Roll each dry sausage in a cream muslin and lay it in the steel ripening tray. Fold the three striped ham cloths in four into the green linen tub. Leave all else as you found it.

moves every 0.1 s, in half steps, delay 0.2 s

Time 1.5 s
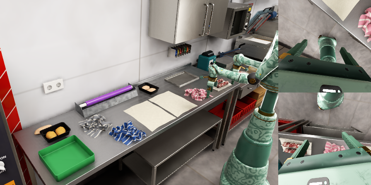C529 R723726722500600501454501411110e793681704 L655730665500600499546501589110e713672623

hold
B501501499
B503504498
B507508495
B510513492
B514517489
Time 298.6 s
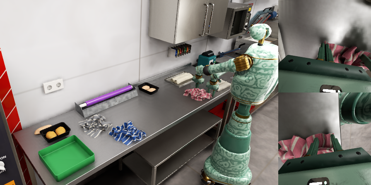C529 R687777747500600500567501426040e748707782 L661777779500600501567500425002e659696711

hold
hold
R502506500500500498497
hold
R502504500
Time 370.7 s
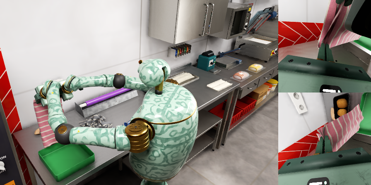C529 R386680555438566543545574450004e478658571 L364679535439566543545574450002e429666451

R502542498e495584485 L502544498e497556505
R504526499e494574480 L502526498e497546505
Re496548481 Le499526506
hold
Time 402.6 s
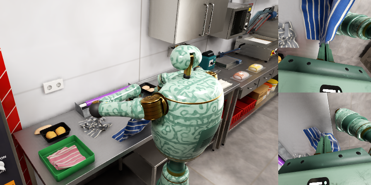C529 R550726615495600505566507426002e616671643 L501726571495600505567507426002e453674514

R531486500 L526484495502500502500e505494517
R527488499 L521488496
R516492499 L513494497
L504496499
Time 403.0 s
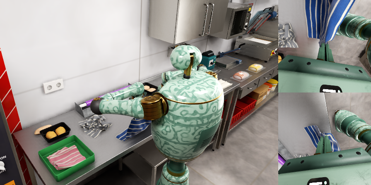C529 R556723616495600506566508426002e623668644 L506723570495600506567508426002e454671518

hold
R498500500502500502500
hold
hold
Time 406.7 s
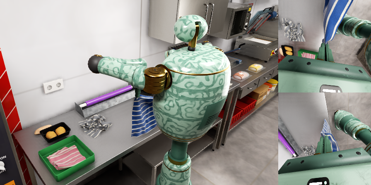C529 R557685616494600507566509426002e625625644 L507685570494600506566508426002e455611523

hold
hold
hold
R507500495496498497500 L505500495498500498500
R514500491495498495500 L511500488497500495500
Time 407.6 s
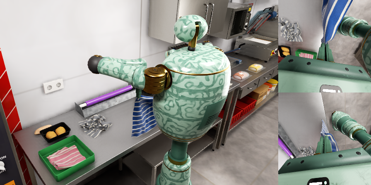C529 R560685614498600503567503426002e626624644 L509685568498600503567503426002e455612522

R525502487490500490500 L519502479489500492500
R525502487490500490500 L518502481490500490500
R523500486489500492500 L516500481490500490500
R521500486491498492500 L516500483491500492500
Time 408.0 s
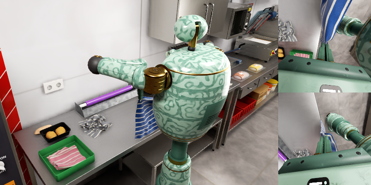C529 R565685611504600495567494426002e627624644 L512685564504600496567494426002e455612522

R521500488491498492500 L514500482493500494500
R518500492493500492500 L513500486493500494500
R511500494 L508500491
hold
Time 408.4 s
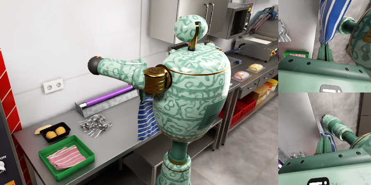C529 R569685609510599489567485427002e629624643 L515686560509599490566486426002e455613522

hold
hold
hold
hold
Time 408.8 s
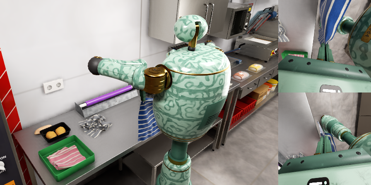C529 R570686608511599488566484427002e630623643 L516686560510599489566485427002e455614522

L498498498
R502498502
R504498503 L497500495
R504500503 L497500495
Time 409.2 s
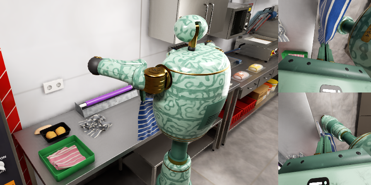C529 R570686609511599488566484427002e630623643 L516686560510599489566485427002e455614522

R504500501 L497500495
R504500503 L496498497
R505498503 L496498497
R505498503 L497500495
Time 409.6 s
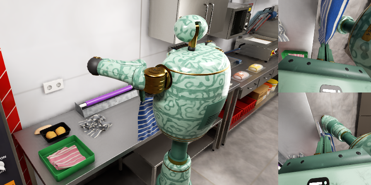C529 R571686609511599488566484427002e631623643 L515686559510599489566485427002e454614521

R504500503 L497500495
R504500503 L497500495
R504500503 L497498495
R504498503 L497498495
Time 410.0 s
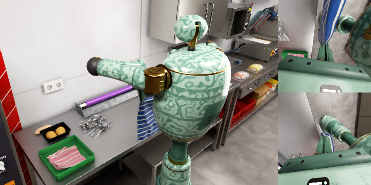C529 R572686610511599488566484427002e632623643 L514686558510599489566485427002e454614520

R504498501 L497500495
R506498501 L497500495
R505500503 L497500495
hold
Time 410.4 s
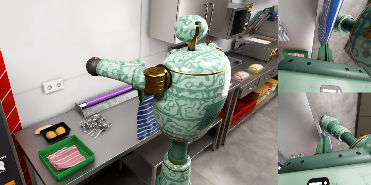C529 R572686611511599488566484427002e633623642 L514686558510599489566485427002e453613519

R500500498 L500500500
hold
hold
R500498500
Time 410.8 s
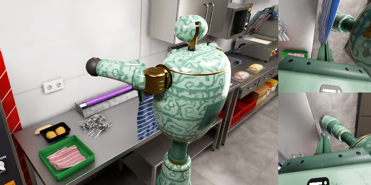C529 R573686611511599488566484427002e634623642 L514686557510599489566485427002e453614519

hold
hold
hold
hold
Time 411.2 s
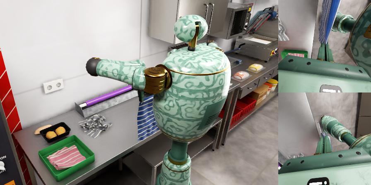C529 R573685611511599488566484427002e633623642 L513686557510599489566485427002e453614519

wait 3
R500502500 L500500498
R500512500e500512500 L500510500e500502502
R502524500e502524500 L500524500e502512502
R502538500e502538500 L500536500e502524502
R502546500e500546500 L500546498e502532502
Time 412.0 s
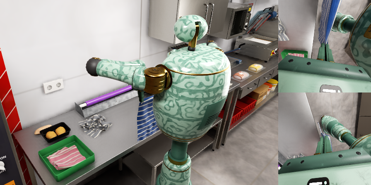C529 R572686611511599488566484427002e633624642 L513686557510599489566485427002e453614519

R500556500e500552500 L500556498e501540504
R500550500e500546500 L500550500e502538502
R500542500e500542500 L500542500e500536502
R500536498e500538500 L500536498e500532500
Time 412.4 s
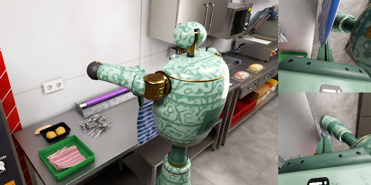C529 R573696611511599488566484427002e633633642 L514696557510599489566485427002e454620520

R502532498e500532500 L500532498e500528500
R502532500e500532500 L500532498e500526500
R500534500e500534502 L500534498e502528500
R500540500e500540502 L500540500e500534502
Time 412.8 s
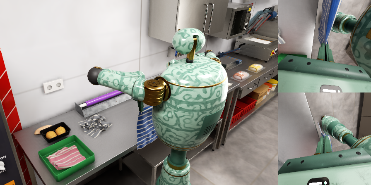C529 R572704611511599488566484427002e633641642 L514704557510599489566485427002e454627520

R500542498e500544500 L500542500e502536500
R500536500e502538500 L500536500e500532500
R502532500e500532500 L500532498e500528500
R502530500e502532502 L500532498e500528500
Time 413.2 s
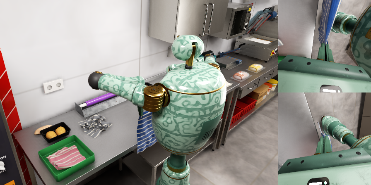C529 R572712611511599488566484427002e633649643 L514712558510599489566485427002e454634521

R500536498e500538502 L500536498e500530502
R500534498e500538502 L500534500e500528502
R500524500e502530502 L500524500e500520500
R502512500 Le500508500
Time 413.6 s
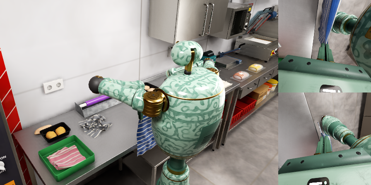C529 R573720611511599488566484427002e633657643 L514720557510599489566485427002e454641521

hold
hold
hold
hold
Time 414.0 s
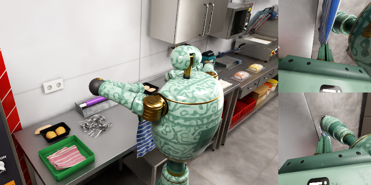C529 R572723611511599488566484427002e633661643 L514723558510599489566485427002e454643522

hold
hold
R497504504502500502500 L495504505502500500500
R492508509504500503500 L492508511504500503500
R489510514504500503500 L489512514503500505500
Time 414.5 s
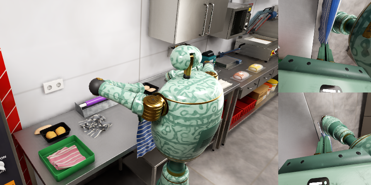C529 R572723611511599488566484427002e633661643 L514723558510599489566485427002e454643522

R488510516505500503500 L489512514503500505500
R488512516505500505500 L487512516505500503500
R487512516505500505500 L487512516505500503500
R487512516505500505500 L487512516505500505500
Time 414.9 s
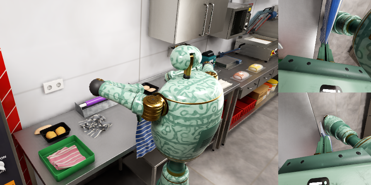C529 R570725614508599491566488426002e633662643 L511725561508599492567488426002e454644522

R486512518507500506500 L486512518505502505500
R486512519507500506500 L486512519505502505500
R484512519505500505500 L483512521505500505500
R483514521505500505500 L483512521507500506500
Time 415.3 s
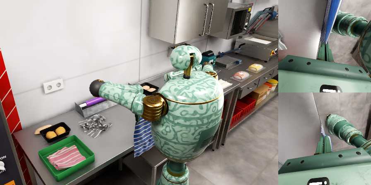C529 R567728617505600495567493426002e632664643 L508728564505600495566493426002e454646523

R483514521507500506500 L483514521507500506500
R483514521507500506500 L483514521507500506500
R483514523507500508500 L483514523507500508500
R483512523507498508500 L483514523507500508500
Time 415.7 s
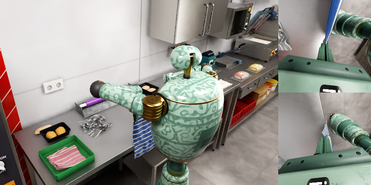C529 R564731621502600498567498426002e631665643 L505731568502600499567498425002e455648524

R483512525507500506500 L481514523507500506500
R481514525507500506500 L481514525507500506500
R481514525507500506500 L479512524507500506500
R481512525507500508500 L481512525507500508500
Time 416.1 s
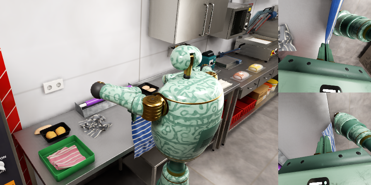C529 R560734627497600503567505426002e631667643 L501734574497600504567505426002e455650525

R480512526507500508500 L481512525507500506500
R480512526507500506500 L480514526507500506500
R480512526507500506500 L478512526507500506500
R478512526509500506500 L478510526507500508500
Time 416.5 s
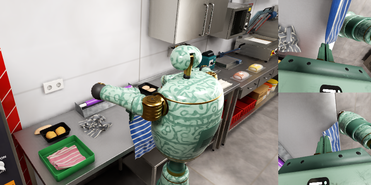C529 R556737632492599508567511426002e629669642 L497737579493599508566511426002e456652526

R478510526509500508500 L478510526507500508500
R480508526507500508500 L478510526507500508500
R480508526507500506500 L478510526507500506500
R478510526507500506500 L478508526507500506500
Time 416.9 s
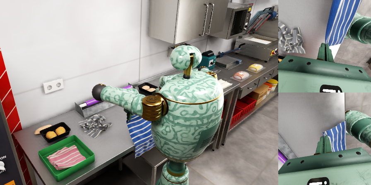C529 R552739637489599513566517427002e627671642 L493739584489599512566516426002e456654527

R476510526507500506500 L476508526507500506500
R478508526507500506500 L476508526507500506500
R478508526507500506500 L478508526507500506500
R478506526507500506500 L478506526507500508500
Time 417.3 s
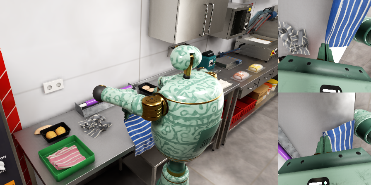C529 R547741644485597517565523428002e625673642 L488741591485597517565523428002e457657528

R478506526505500505500 L478506526507500508500
R478506526505500505500 L478506526507500506500
R478506526507500508500 L476506526507500506500
R479504524507500506500 L477504524507500506500
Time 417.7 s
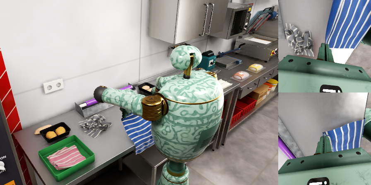C529 R542743649481596521564528429002e623675642 L483743596481596521564529429002e458659529

R481502525507500506500 L479502524507500506500
R479502524505500505500 L479502524505500505500
R479502522503500505500 L479502522504500503500
R481502523504500503500 L481502523504500503500
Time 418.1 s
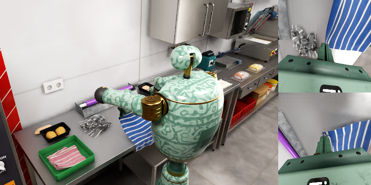C529 R537744654478594525563533430002e620676642 L479744602478594525563534430002e459661530

R481502523505500503500 L479502522504500503500
R479502520 L479502520503500505500
R481500521504500503500 L480500518503500505500
R481500521504500503500 L482500519504500503500
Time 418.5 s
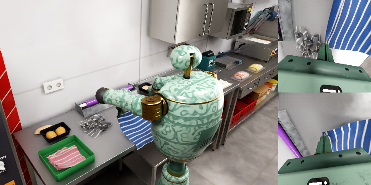C529 R533745659476593527562536431002e617677642 L474745606476593527562536431002e460662531

R484500519504500503500 L484500519504500503500
R484500517504500503500 L484500519504500503500
R484500517504500503500 L484500517504500503500
R484500517504500503500 L484500517504500503500
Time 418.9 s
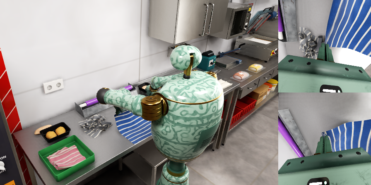C529 R530745663474592528562538431002e614678641 L471745610474592529562538431002e461663533

R487500516504500503500 L485500515504500503500e505498505
R487500516 L487498516504500503500
R489498512502500502500 L487498514
R492498509 L492500509
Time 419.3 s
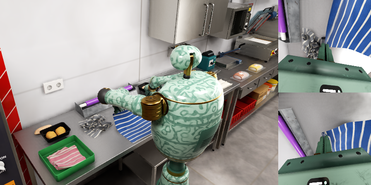C529 R526745667473591530561541432002e611679641 L467745614473591531561541432002e462664534

hold
R500498500502500500500
L500498498
R502500498
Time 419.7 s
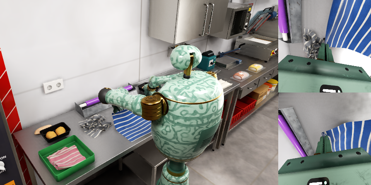C529 R524745669472591531561542433002e609679641 L466745616472591531561542432002e463664535

hold
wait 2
R505496495 L506496493
R510494490498500500500 L511492488
R515492485 L513492484498500500500
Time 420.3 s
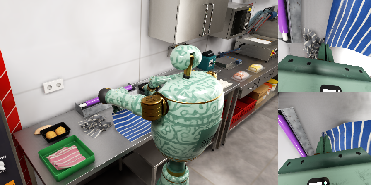C529 R525745668472591531561542433002e609679641 L466745616472591531561542432002e463664535

R516492483498500498500 L516492483
R516494483 L516494483498500498500
R516494483498502498500 L516494481498500498500
R516496481496502497500 L516496481
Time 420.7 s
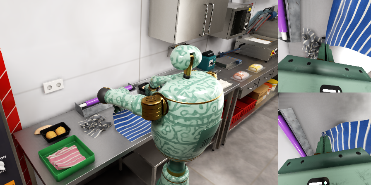C529 R527744666472591530561541432002e612678641 L468744613473591531561541432002e462663534

R518496481 L516496481496500499500
R521498480498500498500e514492503 L519498479496500497500
R521498480496500497500e514490503 L521498478496500497500
R521500478497500495500 L521500478496500497500
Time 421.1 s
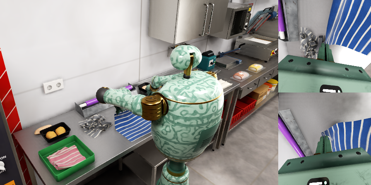C529 R530743662474592529561539431002e615678642 L472743609474592529561539432002e460662532

R521502478497500495500 L521502476495500497500
R521506476495500495500 L521508476495500497500
R521508476495500497500 L521508476495500495500
R523510476495500495500 L521510476495500495500
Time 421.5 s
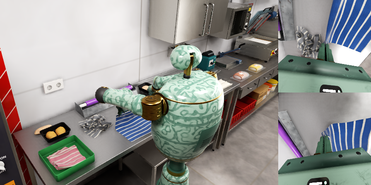C529 R535744658477593527562536430002e618676642 L476743605476593527562536430002e459661531

R523510476495500495500 L521510476495500495500
R523510476495500495500 L524512474495500497500
R521512476495500495500 L523512476495500497500
R521514476495500495500 L523512478495500495500
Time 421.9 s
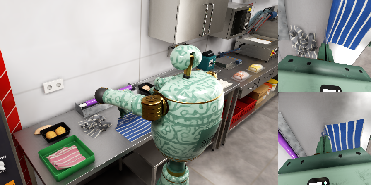C529 R539745653479595523563531429002e620676642 L480745600479595524563532429002e459661530

R523516478495500495500 L521516478493500494500
R523518478493500494500 L519518475493500494500
R521520478493500494500 L521520476495500495500
R519520477493500494500 L521520478495500495500
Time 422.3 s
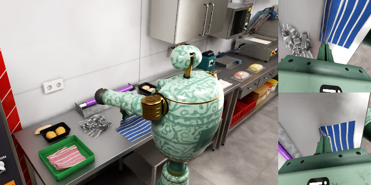C529 R544748648483596520564526428002e623677641 L485748595482596520564527428002e459663530

R519520479495500495500 L519522479493500494500e504508503
R519522479495500495500 L519522479493500494500e504508503
R518522481495500495500 L516522481495500495500e502510500
R516522481495500495500 L516522481495500495500
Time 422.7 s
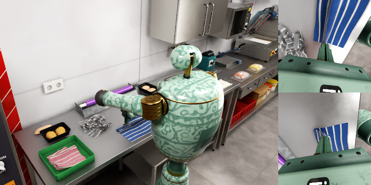C529 R547752644486598516565521427002e624678641 L488752592485598517565522427002e459665530

R516524483495500495500 L514524482495500495500
R514524482495500495500 L513524484495500497500
R513524484495500495500 L513524484495500497500
R513526484 L513524484495500497500
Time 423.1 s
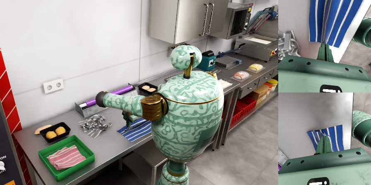C529 R551758640490599512566516426002e625680640 L492758587489599512566516427002e460668530

R513526486495500497500 L511524486497500495500
R513522488495500497500 L511524486497500495500
R511522488497500495500 L511524486496500497500
R511524488497500495500 L511522488496500497500
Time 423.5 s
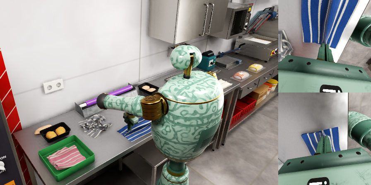C529 R554763637492599509566511426002e625683639 L495763584492599509566512426002e461671530

R510522490496500497500 L508522489496500497500
R508520491496500497500 L508522491496500497500
R508520491496500497500 L508522491496500497500
R506522493496500497500 L506520493496500497500
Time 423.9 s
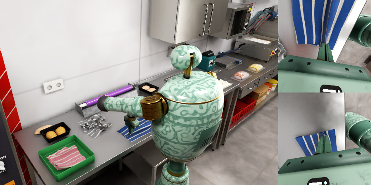C529 R556768635495600506566508426002e624685638 L497768582494600506566509426002e462674530

R505520495 L503518495496500497500
R503518496498500498500 L503518496
R503516496498500498500 L503518496498500498500
R503510496
